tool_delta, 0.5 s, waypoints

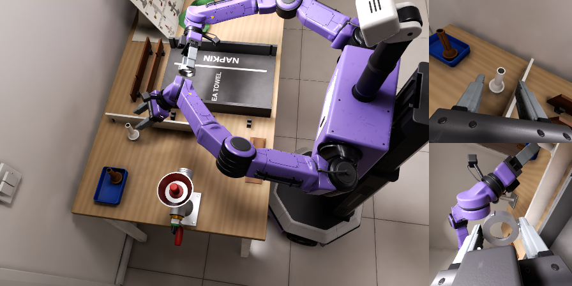R -155 966 749, -14 17 -97, -41 89 22, 64. L -332 1038 592, -80 58 -18, -22 0 98, 55. Base. Camera 1156, -6 90 43, 100 6 0

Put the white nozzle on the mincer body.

R500500500500500500473 L492500566500500500500 B500500500
